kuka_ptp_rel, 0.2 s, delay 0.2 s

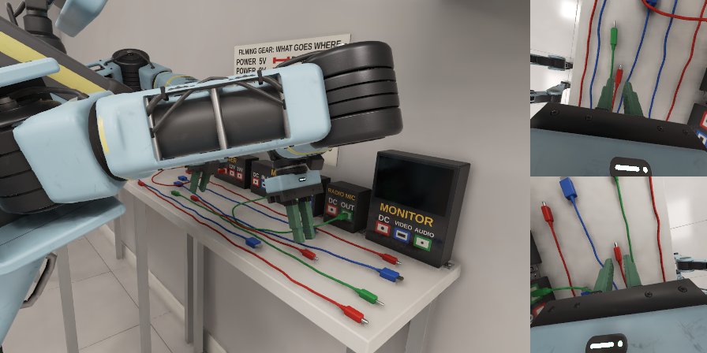R joints 138 43 -114 110 -89 96 -25, 480 -284 42, -2 -37 -93, -100 3 1, 20. L joints 141 11 -116 98 -74 89 -13, 470 96 43, 0 38 -93, 100 -2 -1, 18. Torso joints 380. Base. Camera 18 -664 309, 66 71 -25, 74 -67 5

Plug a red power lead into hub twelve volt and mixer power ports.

R: PTP_REL {A1 -0.69, A2 0.12, A3 -0.34, A4 -0.12, A5 -0.74, A6 -0.59, A7 0.00}
L: PTP_REL {A1 -0.62, A2 0.15, A3 -0.46, A4 0.23, A5 -0.68, A6 -0.55, A7 0.25}
